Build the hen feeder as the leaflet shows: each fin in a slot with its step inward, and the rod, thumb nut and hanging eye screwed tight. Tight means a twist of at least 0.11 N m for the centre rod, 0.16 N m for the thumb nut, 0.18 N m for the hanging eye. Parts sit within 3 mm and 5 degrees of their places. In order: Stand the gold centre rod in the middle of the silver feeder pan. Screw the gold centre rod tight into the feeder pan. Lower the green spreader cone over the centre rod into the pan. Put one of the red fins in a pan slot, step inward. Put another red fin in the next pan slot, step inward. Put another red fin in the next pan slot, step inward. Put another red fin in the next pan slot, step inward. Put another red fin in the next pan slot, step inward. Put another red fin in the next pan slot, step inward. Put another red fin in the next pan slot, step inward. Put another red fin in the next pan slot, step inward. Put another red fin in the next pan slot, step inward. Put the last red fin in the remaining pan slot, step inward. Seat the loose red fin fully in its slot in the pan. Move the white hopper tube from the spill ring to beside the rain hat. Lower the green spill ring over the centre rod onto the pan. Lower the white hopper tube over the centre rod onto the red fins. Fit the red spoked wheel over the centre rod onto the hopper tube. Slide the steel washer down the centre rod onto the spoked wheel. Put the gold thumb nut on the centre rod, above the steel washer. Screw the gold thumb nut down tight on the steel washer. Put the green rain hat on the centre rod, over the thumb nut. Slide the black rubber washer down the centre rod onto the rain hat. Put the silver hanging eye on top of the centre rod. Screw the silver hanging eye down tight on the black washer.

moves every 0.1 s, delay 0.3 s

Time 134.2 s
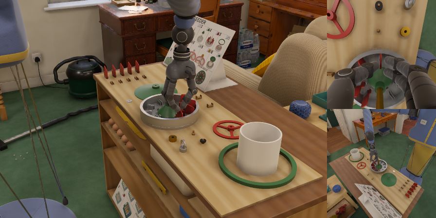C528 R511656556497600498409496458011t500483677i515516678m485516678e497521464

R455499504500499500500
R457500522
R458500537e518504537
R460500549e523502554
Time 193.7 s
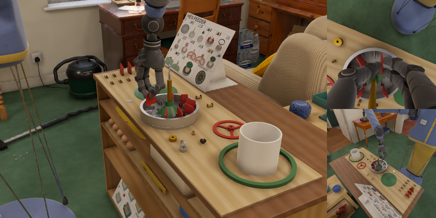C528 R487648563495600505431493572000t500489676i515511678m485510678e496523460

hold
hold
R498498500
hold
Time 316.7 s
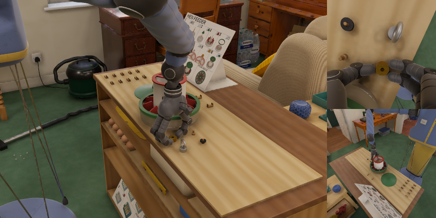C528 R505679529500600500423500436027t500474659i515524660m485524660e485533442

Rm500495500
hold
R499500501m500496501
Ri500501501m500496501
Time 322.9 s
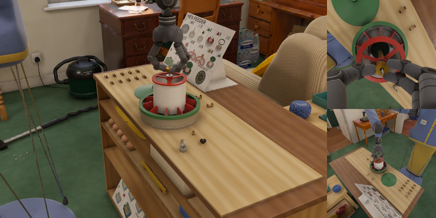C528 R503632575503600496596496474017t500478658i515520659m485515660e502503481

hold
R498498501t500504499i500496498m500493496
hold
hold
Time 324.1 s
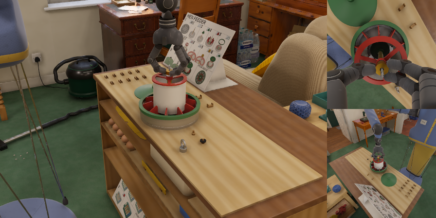C528 R503634575503600496594496466017t500478658i515520659m485515660e502505481

R499499502502549500500
R499499502502550500500
R499499502503549499500
R499499502502550499500e498508489
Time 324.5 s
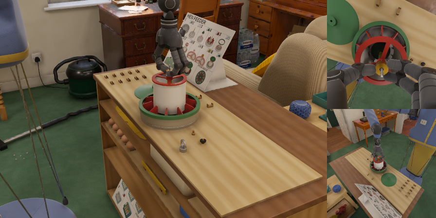C528 R503634575500600497561498421017t500477659i515520659m485515660e502507479

R499499502501550500500
R500499502500550500500
R500499502500550500500e500508496
R500499501500549500500
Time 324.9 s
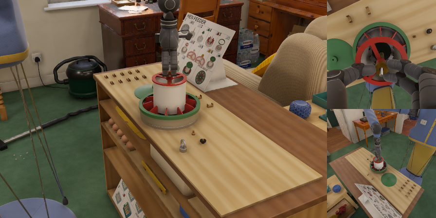C528 R503634575500600500494500400018t500477659i515520659m485515660e501511475

R500499501501550500500
R500499501500550500500e499507494
R500499500500549500500
R500499501500550500500
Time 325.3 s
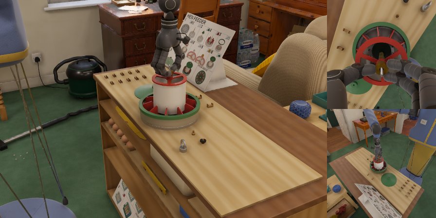C528 R503634576499600500429499430018t500477659i515520659m485515660e501513475

R500499500500550500500e499506496
R500499500500549500500
R500499500500549500500
R500499499500549500500e499506497
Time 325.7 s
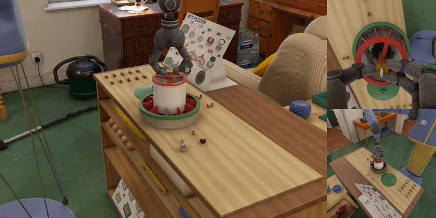C528 R503634576499600501400499496018t500477659i515520659m485515660e501516474

R499499499499550500500
R499499499499550500500
R499499499500550500500e499505498
R499499499500549500500
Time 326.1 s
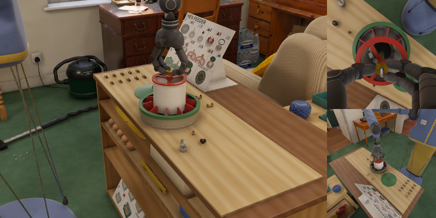C528 R504634576500600501422499563018t500477659i515520659m485515660e501518473

R498499499500550500500
R498499499500549500500
R498499500500549501500e499506497
R498499500500549501500
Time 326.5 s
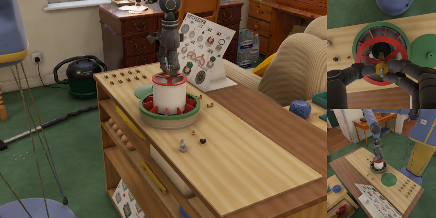C528 R504634575500600501484499599018t500477659i515520659m485515660e501520472

R498499500500548500500e499502498
R497499500500547500500e500489503
R497499500500547501500
R498499501500543501500e500496501
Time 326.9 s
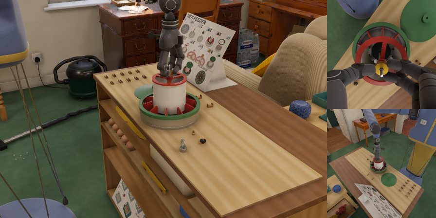C528 R504635575500600501553499585018t500477659i515520659m485515660e501523471

R498499500500525500500
hold
R498499501
hold
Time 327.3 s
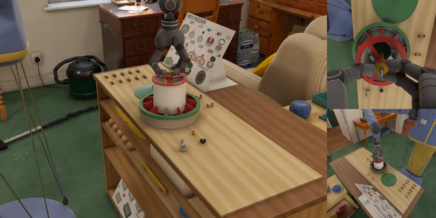C528 R503635575500600500591500542018t500477659i515519659m485515660e501520472

Rt500504499i500497499m500495498
R498499501500499501500t500501500i500499500m500499500
R498499501500498501500t500499500i500501500m500501500e499494500
R498499501500495500500t500497500i500503500m500502500e499489501
R498499501500488500500t500496500i500504500m500504500e500490503
R499498501500472500500t500495500i500506500m500508500
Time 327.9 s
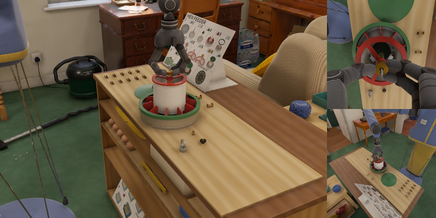C528 R503634575500600500594500535018t500477659i515520659m485515660e501519472

R499499500500458500500t500498499i500503500m500511499e499495499
R498500499500452499500t500499500m500507500
R499498500500451499500i500501501e499494499
R499497501500451499500
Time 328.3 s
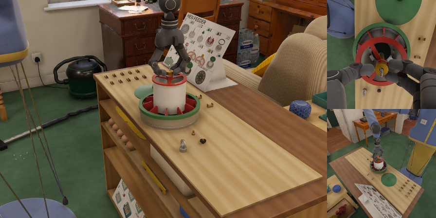C528 R503634575500600500584500554026t500473659i515524659m485519660e501515474

R498499501499451500500t500501500
R498499501500452500500e500497502
R499498501500451500500
R499498501500451499500
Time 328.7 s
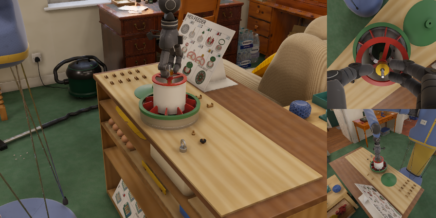C528 R503635575500600501528499596032t500472659i515526660m485526660e501512474

R498499500500451499500e499495500
R499498500500452499500
R499498500500451500500e499494500
R499499500500451500500
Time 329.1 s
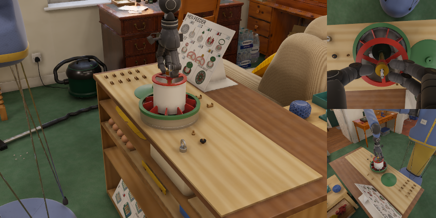C528 R503635575500600500458500591031t500473659i515526660m485526660e501511475

R499499501500452500500e500496502
R498499501500452499500
R498498500500453499500
R498498500500452499500
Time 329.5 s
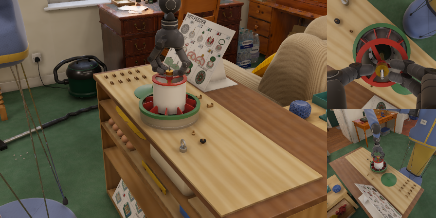C528 R503635575499600501409499541031t500473659i515526660m485526660e501507476

R499498500500451500500
R499499501500452500500
R499499501500452499500
R499498501500451499500e499494500
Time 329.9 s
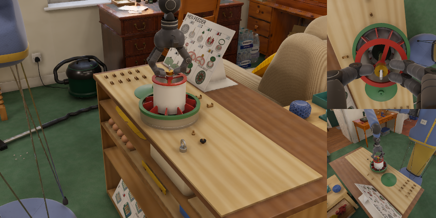C528 R503635575500600500404500472031t500473659i515526660m485526660e501506476

R498498501500451500500
R498498500500451500500
R499498500500452499500e499493500
R499499500500451499500
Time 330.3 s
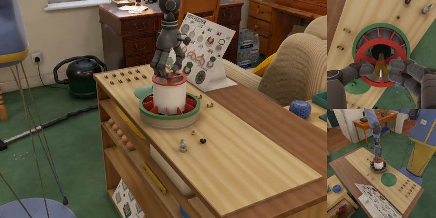C528 R503635575500600500445500416031t500473659i515526660m485526660e501504477

R498499501500451500500
R498499500500451500500e499493502
R499498500500452500500
R499498501500451499500
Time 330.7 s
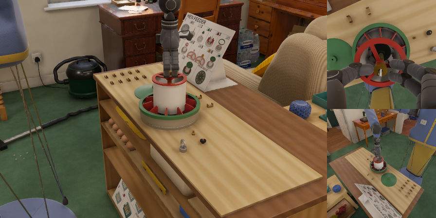C528 R503635575500600500513500401031t500472659i515526660m485526660e500501479

R498499500500451499500
R498499500500451500500e500495502
R498498500500454500500
R499498501500469500500
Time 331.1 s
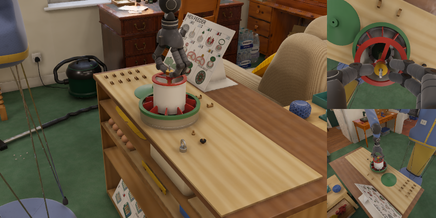C528 R503635575500600500575500434031t500473659i515526660m485526660e500498480

R498499501500487500500
hold
hold
R499499500500501500500t500503500i500496500m500497500
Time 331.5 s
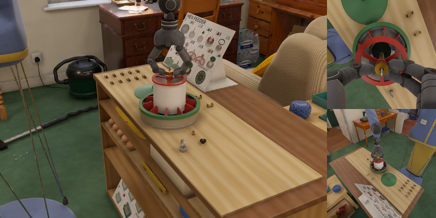C528 R503635575500600500600500490031t500473659i515526660m485526660e500495481

R499499501500502500500t500505500i500495500m500495500
R499500501i500495500m500495500
R499500501500502500500t500499500i500495500m500495500
Ri500495500m500495500e500501501
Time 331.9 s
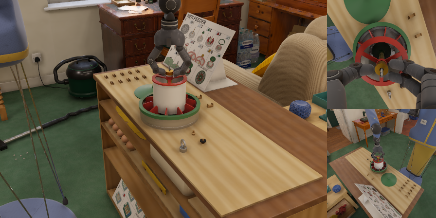C528 R503635575499600500600501491028t500474659i515524660m485525660e500495481

R499500501500502499500i500495500m500495500
R499499501500507499500i500495500m500495500
R498499501500514500500i500500499m500495500
R498499500500528500500t500506498i500497498m500497498
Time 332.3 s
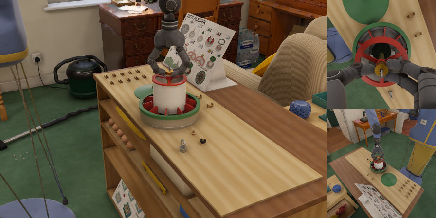C528 R503635575499600500599501489022t500474659i515518660m485519660e500496481

R498499500500541500500t500510495i500494496m500495496e500507496
R498498501500547500500t500513494i500491496m500492495
R499498501500548500500i500491496
R499498501500549500500t500512495i500489496m500491497e501511494
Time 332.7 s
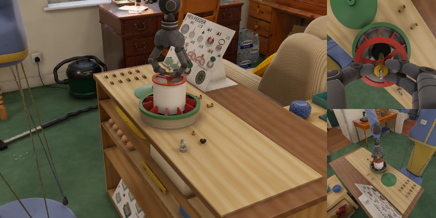C528 R503635575500600500591500460018t500476658i515516660m485515660e500497481

R499498500500549500500
R499498500500549500500e500507495
R499498500500549501500t500512494m500491496
R499498501500549501500
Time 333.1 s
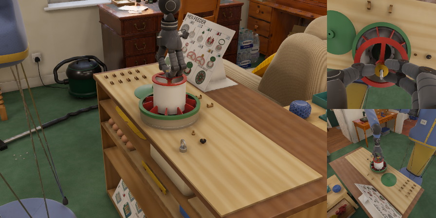C528 R503635575500600500544500410015t500478658i515515660m485515660e501500480

R499499500500549500500e500508495
R499499500500549500500
R499498500500549500500
R499499500500549500500e500509497
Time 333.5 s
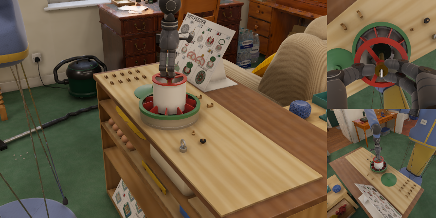C528 R503635575499600500473500404015t500478659i515515660m485514660e501504478

R499499500500548500500
R499498500500549500500
R499499500500549501500e500508497
R499499500500549501500
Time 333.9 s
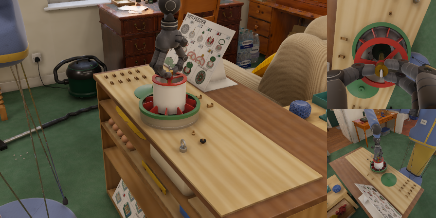C528 R503635575500600500417500445015t500478659i515515660m485514660e501506477

R499498500500549500500
R499499500500549500500e499507495
R499499500500549500500
R499498500500548500500
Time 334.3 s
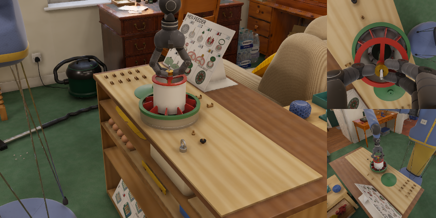C528 R503636575499600500401499513015t500478659i515515660m485514660e501509476

R499499500500549500500e500507497
R498499500500549500500
R498498500500548500500
R498499500500548500500e499507495
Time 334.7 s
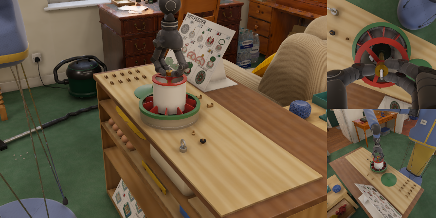C528 R503636575500600500427499569015t500478658i515515660m485514660e501512475

R499499500500549500500
R498498500500549500500e499505497
R498499501500548501500i500489494m500492496
R498499501500549501500
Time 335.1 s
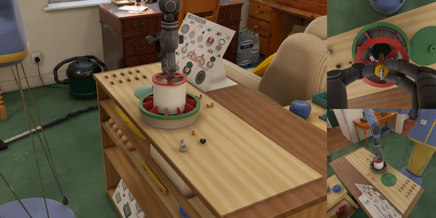C528 R503636575500600500499500600015t500478658i515515660m485514660e501514474

R499498500500549500500e500506498
R499498500500549500500
R498499501500547500500
R498499501500533500500e499504496
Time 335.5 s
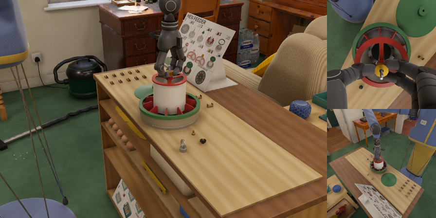C528 R503636575500600500565500576015t500478658i515515660m485514660e501517473

hold
R499498501
R499498501500500500500
hold
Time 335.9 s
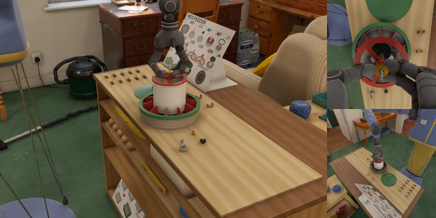C528 R503636575500600500596500530015t500478658i515515660m485514660e501519473

Rt500510495i500491495m500493497
R499498501500499500500t500504498i500496498m500497499
Rt500499500i500501500m500501500e500493502
R498499501500496500500t500498500i500502500m500502500
R498499500500492500500t500497500i500503500m500503500e499489501
R498499500500479500500t500497500i500504500m500504500
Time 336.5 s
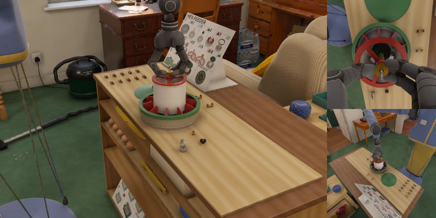C528 R503636575500600500595500530015t500477659i515515660m485514660e501518473

R499498500500464499500t500494500i500510500m500511500e499493501
R499498500500454499500t500497500m500511500
R498499501499451500500t500500499i500505500m500508500e501495503
R498499501499452500500t500502500m500502500
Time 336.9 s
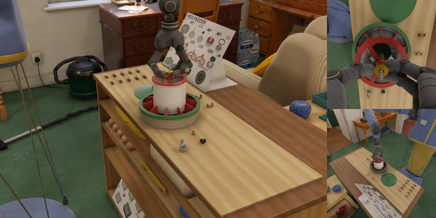C528 R503636575500600501590500544022t500474659i515519660m485518660e501514474

R499498501500452499500m500499500e499494500
R499499500500452499500
R499498500500451500500e499494499
R499498500500451500500
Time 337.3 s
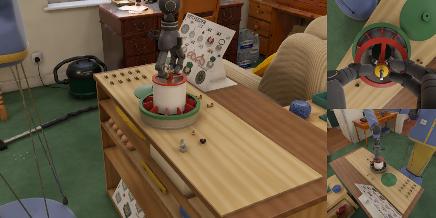C528 R503636575500600500542500591033t500472658i515526660m485528660e501511476

R499498501500452500500
R498499500500453500500e500496502
R498499500500453499500e500500500
R498499500500453499500
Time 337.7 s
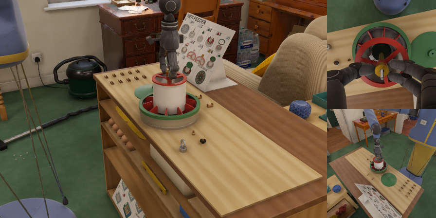C528 R503636575500600500481500598032t500472659i515526660m485526660e501508476

R498499500500453500500
R499498501500453500500
R499498501500452499500e499494500
R499499500500452499500
